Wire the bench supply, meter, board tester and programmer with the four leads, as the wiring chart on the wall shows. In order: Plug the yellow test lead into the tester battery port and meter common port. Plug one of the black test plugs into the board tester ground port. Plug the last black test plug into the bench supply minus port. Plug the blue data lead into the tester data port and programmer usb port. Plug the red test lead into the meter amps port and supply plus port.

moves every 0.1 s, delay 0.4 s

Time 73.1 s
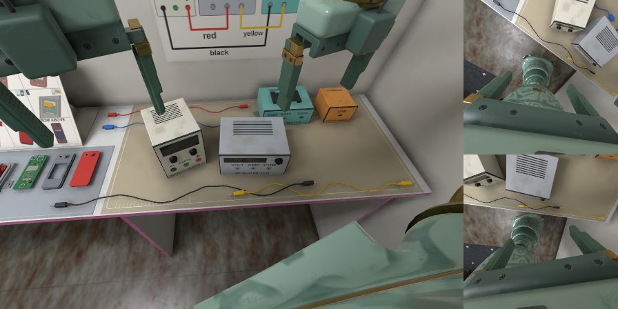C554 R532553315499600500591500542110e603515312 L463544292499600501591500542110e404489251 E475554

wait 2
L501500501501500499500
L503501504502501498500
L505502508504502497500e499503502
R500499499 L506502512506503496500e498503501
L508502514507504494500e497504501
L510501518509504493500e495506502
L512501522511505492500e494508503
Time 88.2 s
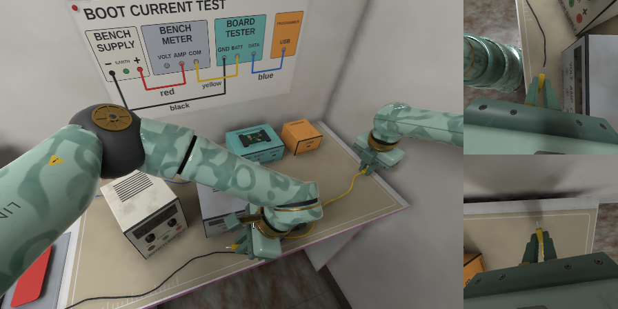C546 R603630360515599509552500414011e613549290 L504627298459591502503500600010e462545298 E495546

R496497510501497500500
L500499500
hold
R500500500
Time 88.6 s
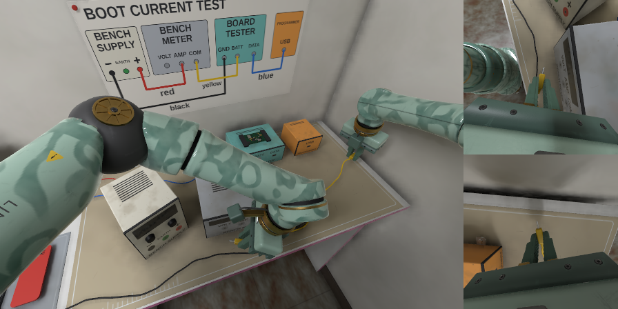C546 R599628371514598510560500420011e604551297 L505626299460591505513500599010e463543297 E495546

hold
hold
hold
hold
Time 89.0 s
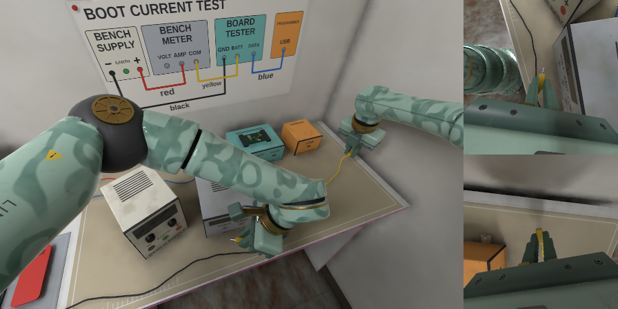C546 R598628373514598511561500421011e601551298 L506625299460591506515500599010e464543297 E495546

R498495499500498500500 L502496500500505500500
R495490499500496500500 L504493500500509500500
R493486499500494500500 L506489499500513500500
R491483499500493500500 L507487499500516500500
R489481499500492500500 L508485500500518500500e505488498
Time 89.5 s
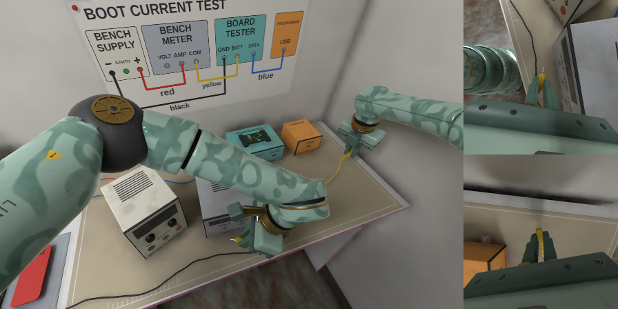C546 R598628373514598511561500421011e601552298 L506625299460591506515500599010e464543297 E495546

R488479499500492500500 L508485500500518500500
R488478499499492500500 L508485500500518500500
R487478499499491500500 L508486500500518500500
R488480499500491500500 L508486500500518500500
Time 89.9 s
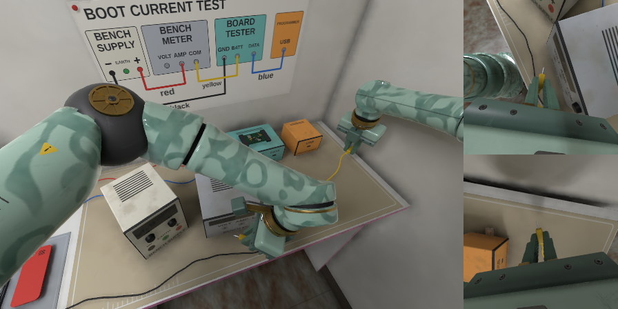C546 R596623373513598512568500426011e603549298 L508621299462591513533500595010e465538297 E495546

R490482499500493500500e502488498 L509485500500518500500
R491484499500494500500 L509485500500517500500
R491485499500494501500 L508486500500516500500
R493488499500495500500 L507488500500515500500
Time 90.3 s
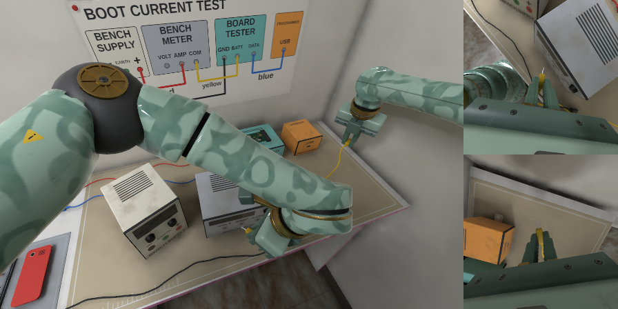C546 R591614372512598513576500435011e604545297 L511615300466591523557500582010e467532296 E495546

R494489499500496500500 L506490500500513500500
R495491499500496500500 L505492499500510500500
R496493499500497500500 L503494499500507499500
L502496500
